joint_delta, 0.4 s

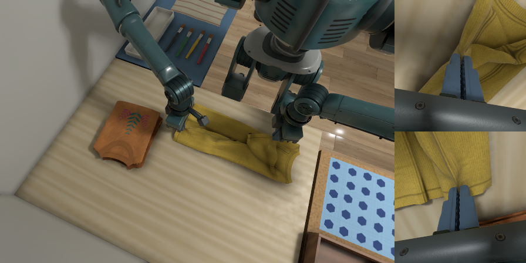R joints 90 57 -115 118 -106 67 -25, 386 -242 42, 6 -1 -100, 100 0 6, 2. L joints 93 26 -114 128 -106 72 30, 305 70 70, 7 1 -100, 96 27 7, 3. Torso joints 399. Base. Camera 628 -90 684, -35 -13 -93, -39 92 1

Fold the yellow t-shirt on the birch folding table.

R514504511502511509493501 L534513527496541513445499 B500500500
